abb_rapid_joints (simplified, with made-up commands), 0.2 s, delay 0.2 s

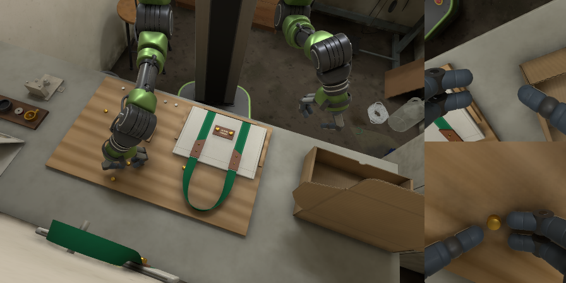R joints -1 19 73 -37 -77 -110, 615 -274 18, 0 0 -100, -42 91 0, 21, tips 0 -19 129, 12 19 131, -12 19 130. L joints 4 -3 122 -25 -88 -145, 468 295 141, 0 0 -100, 70 71 0, 41, tips 0 30 130, 12 -28 131, -12 -28 131. Torso joints 664. Base. Camera 913 -41 800, -46 3 -89, -6 100 7
T_ROB_R: MoveAbsJ [-1.2,19.2,73.4,-37.0,-77.0,-110.2], v10, fine, tool0;
T_ROB_R: g_MoveTo 20.9;
T_ROB_R: Set_thumb [0.0,-19.4,129.3];
T_ROB_R: Set_index [11.5,18.7,131.0];
T_ROB_R: Set_middle [-11.5,18.5,130.4];
T_ROB_L: MoveAbsJ [4.1,-2.6,122.0,-25.0,-87.6,-144.9], v10, fine, tool0;
T_ROB_L: g_MoveTo 41.1;
T_ROB_L: Set_thumb [0.0,29.7,129.6];
T_ROB_L: Set_index [11.5,-28.5,130.6];
T_ROB_L: Set_middle [-11.5,-28.5,130.6];
Set_torso [664.1];
Set_base [0.0,0.0,0.0];

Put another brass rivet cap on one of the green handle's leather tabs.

T_ROB_R: g_MoveTo 5.7;
T_ROB_R: Set_thumb [0.0,-11.0,129.3];
T_ROB_R: Set_index [11.5,10.2,130.4];
T_ROB_R: Set_middle [-11.5,10.4,130.4];
T_ROB_L: g_MoveTo 41.3;
T_ROB_L: Set_thumb [0.0,29.6,129.6];
T_ROB_L: Set_index [11.5,-28.0,130.5];
T_ROB_L: Set_middle [-11.5,-28.0,130.5];
Set_base [-0.2,-0.1,0.0];
